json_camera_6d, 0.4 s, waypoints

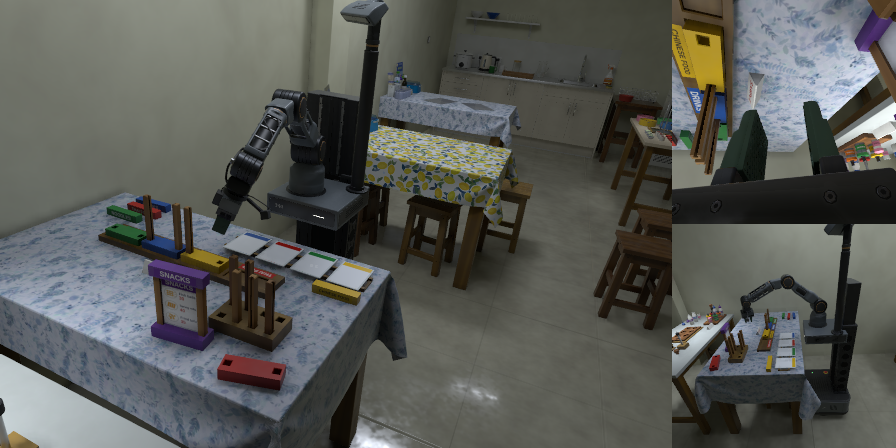R -323 3 1341, -45 81 38, 1 43 -90, 34. Base. Camera 839, 8 -90 -42
{"arm": {"position": [-0.323, 0.003, 1.341], "rotation": [0.892, 0.406, 0.201, 0.007, 0.430, -0.903], "gripper": 0.034}, "base": [0.000, 0.000, 0.000]}

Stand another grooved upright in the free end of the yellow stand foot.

{"arm": {"position": [-0.286, 0.031, 1.304], "rotation": [0.792, 0.215, 0.572, 0.457, 0.413, -0.788], "gripper": 0.034}, "base": [0.000, 0.000, 0.000]}
